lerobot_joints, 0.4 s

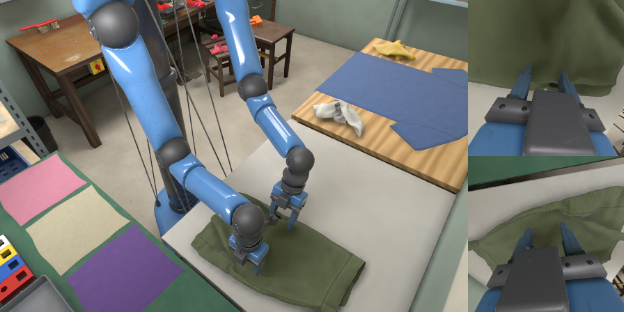R joints 12 19 82 0 -100 79, 541 -314 219, 0 0 -100, -100 2 0, 56. L joints -32 33 57 15 -81 -61, 544 -137 217, 0 -31 -95, -100 1 0, 56. Torso joints 739. Base. Camera 755 -623 1047, -43 54 -72, 80 60 -3
{"right_j1.pos": 12.0, "right_j2.pos": 18.9, "right_j3.pos": 81.6, "right_j4.pos": 0.0, "right_j5.pos": -100.3, "right_j6.pos": 78.9, "right_grip.pos": 60, "left_j1.pos": -31.5, "left_j2.pos": 32.6, "left_j3.pos": 57.4, "left_j4.pos": 15.3, "left_j5.pos": -80.8, "left_j6.pos": -60.5, "left_grip.pos": 60, "t1.pos": 739.4, "forward.pos": 0.0, "left.pos": 0.0, "turn_left.pos": 0.0}

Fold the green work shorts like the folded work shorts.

{"right_j1.pos": 11.7, "right_j2.pos": 18.6, "right_j3.pos": 77.2, "right_j4.pos": 0.0, "right_j5.pos": -95.7, "right_j6.pos": 79.1, "right_grip.pos": 60, "left_j1.pos": -32.9, "left_j2.pos": 35.8, "left_j3.pos": 48.2, "left_j4.pos": 12.2, "left_j5.pos": -76.9, "left_j6.pos": -59.9, "left_grip.pos": 60, "t1.pos": 739.4, "forward.pos": 0.0, "left.pos": 0.0, "turn_left.pos": 0.0}
